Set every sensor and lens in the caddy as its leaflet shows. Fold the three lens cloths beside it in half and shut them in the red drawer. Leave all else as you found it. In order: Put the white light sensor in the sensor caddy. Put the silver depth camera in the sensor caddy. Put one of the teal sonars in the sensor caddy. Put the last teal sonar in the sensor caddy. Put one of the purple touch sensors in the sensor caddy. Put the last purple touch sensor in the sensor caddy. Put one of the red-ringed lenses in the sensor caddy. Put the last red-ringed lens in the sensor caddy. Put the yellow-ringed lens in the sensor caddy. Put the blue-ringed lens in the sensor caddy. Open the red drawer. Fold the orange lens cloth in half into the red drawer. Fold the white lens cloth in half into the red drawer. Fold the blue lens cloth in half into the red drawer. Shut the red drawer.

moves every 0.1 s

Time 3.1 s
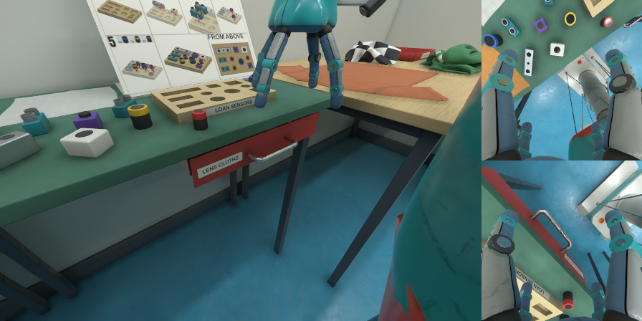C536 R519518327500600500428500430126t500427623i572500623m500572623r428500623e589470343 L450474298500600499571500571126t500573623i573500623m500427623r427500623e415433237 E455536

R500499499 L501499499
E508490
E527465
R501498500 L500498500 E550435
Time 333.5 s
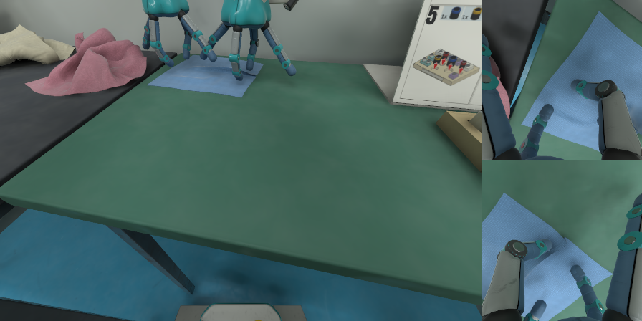C546 R502534350499600500459500409039t500474624i595500609m500526623r404500608e555477301 L463533363502600500548500588036t500525623i596500608m500475623r404500608e425472302 E500546

R499501497
R499500498
hold
hold
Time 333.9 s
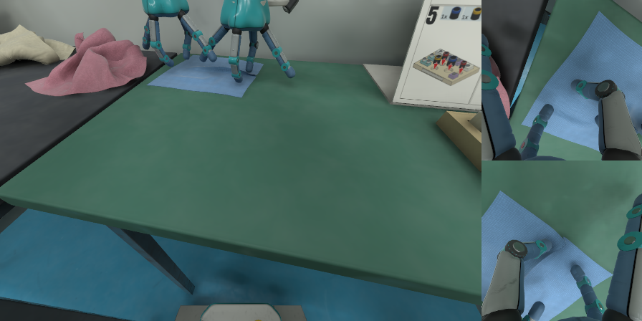C546 R501535350499600500459500409039t500474624i595500609m500526623r404500608e555478300 L463533363502600500548500588036t500525623i596500608m500475623r404500608e425472302 E500546

hold
R500500499
R500501500
R501501500
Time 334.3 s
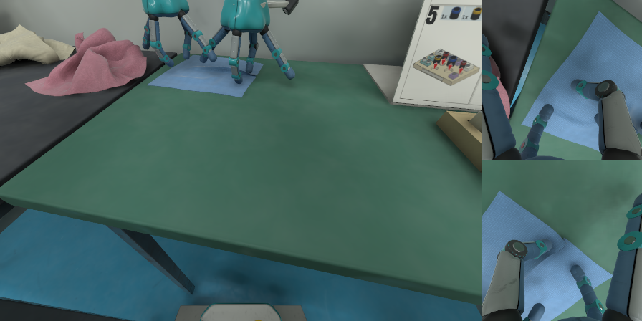C546 R501536350499600500459500409039t500474624i595500609m500526623r404500608e555478300 L463533363502600500548500588036t500525623i596500608m500475623r404500608e425472302 E500546

R500501500
hold
Rm500499500
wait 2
R501501501t500506500i501500499m500495500
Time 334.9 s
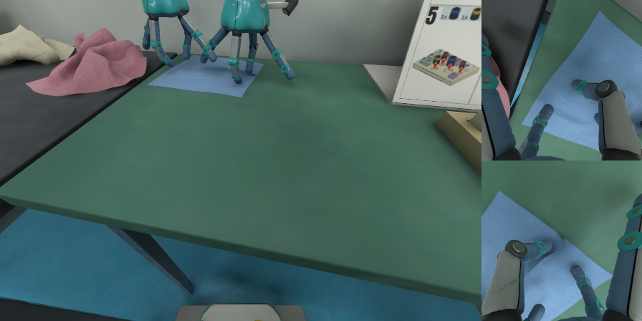C546 R501536350499600500459500409039t500474624i595500609m500526623r404500608e555478300 L463533363502600500548500588036t500525623i596500608m500475623r404500608e425472302 E500546

R502501501
R502501502t500506500m500499500
R502502504t500506499
R502502504t500506499
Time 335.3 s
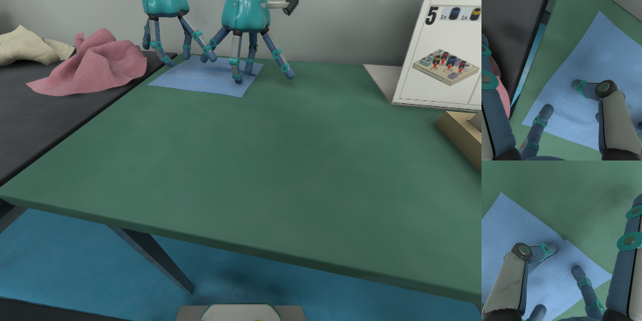C546 R502536351499600500460499409034t500481623i595500610m500529624r404500608e554478300 L463533363502600500548500588036t500525623i596500608m500475623r404500608e425472302 E500546

R502503504501500500500t500505500
R501503504t500504500m500498499
R501503504t500504500m500498499
Rt500505500m500498499
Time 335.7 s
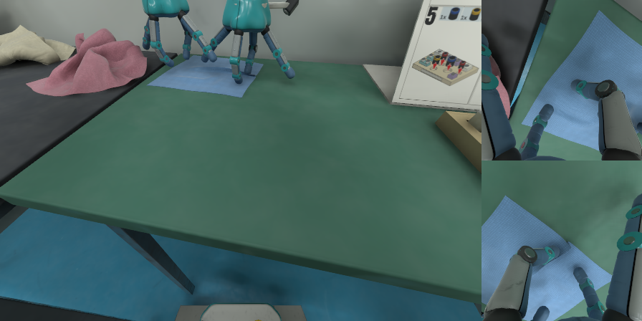C546 R502536352498600500460499408032t500487623i595500610m500533623r404500608e553478300 L463533363502600500548500588036t500525623i596500608m500475623r404500608e425472302 E500546

R500503502t500505500m500499500
R500503501t500505500m500499500
Rt500505500m500499500
Rt500505497m500492498
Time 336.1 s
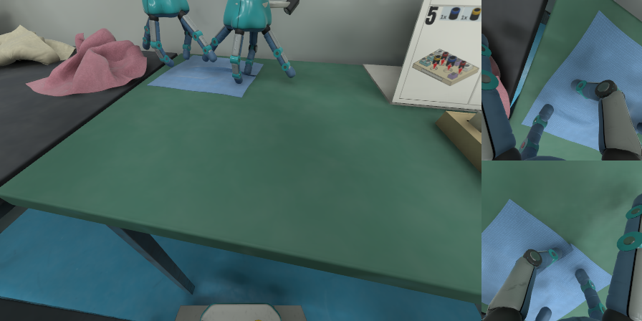C546 R502536353499600500460500408031t500491624i595500610m500536624r404500608e553477300 L463533363502600500548500588036t500525623i596500608m500475623r404500608e425472302 E500546

Rt500513491i499500501m500477492r502500502
Rt500520485i496500503m500465485r504500503
Rt500517487i494500505m500468484r505500504
R500499499t500511493i494500504m500481490r505500504
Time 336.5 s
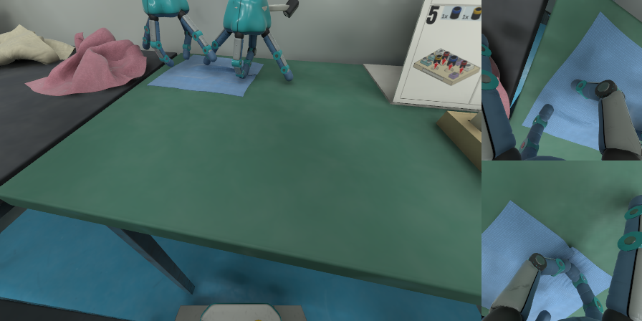C546 R502537353499600500460500409000t500506614i592500612m500514616r407500610e553478300 L463533363502600499548500588036t500525623i596500608m500475623r404500608e425472302 E500546

Rt500510494i495500504m500484492r505500504
Rt500491509i507500494m500507507r495500496
Rt500493508m500506506
Rt500496506m500504505
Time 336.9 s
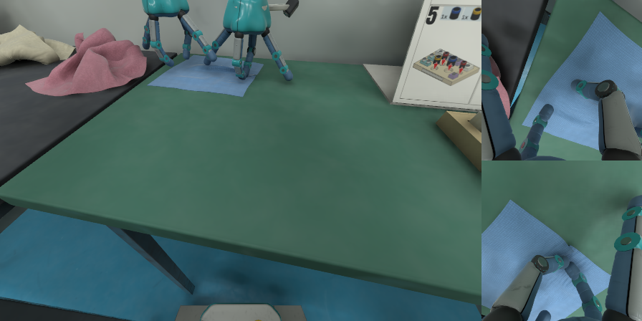C546 R502536353499600501460500409000t500503620i593500612m500515620r406500610e553478300 L463533363502600500548500588036t500525623i596500608m500475623r404500608e425472302 E500546

Rm500501503
R500499500t500498502m500499502
Rm500498502
Rm500497501
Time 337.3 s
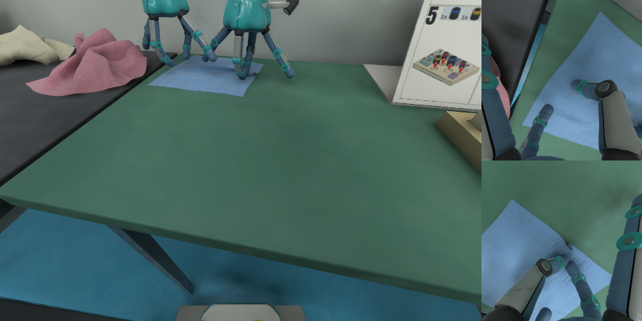C546 R502536353499600500460500408000t500502623i594500610m500515623r404500608e553477300 L463533363502600500548500588036t500525623i596500608m500475623r404500608e425472302 E500546

Rm500496500
Rm500495500
Rt500502499m500495498 Lt500502500m500498501
Rt500512492i499500500m500482490r502500502 Lt500504500m500496501
Rt500520484i497500502m500471479r504500504 L501499500m500496500
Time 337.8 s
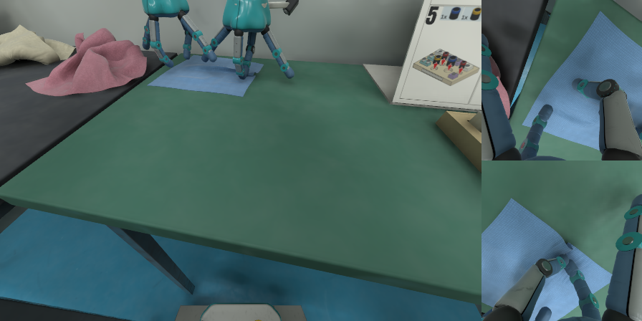C546 R502536353499600500460500408000t500504622i593500611m500512622r405500609e553477300 L463533363502600500548500588041t500527623i596500608m500473624r404500608e425472302 E500546

Rt500522482i495500504m500468475r505500504 L503500500500501500500
Rt500520483i496500503r505500504 L505501500500502500500
Ri497500502r505500504 L505503500
Ri498500501r505500504 L506503500500501500500
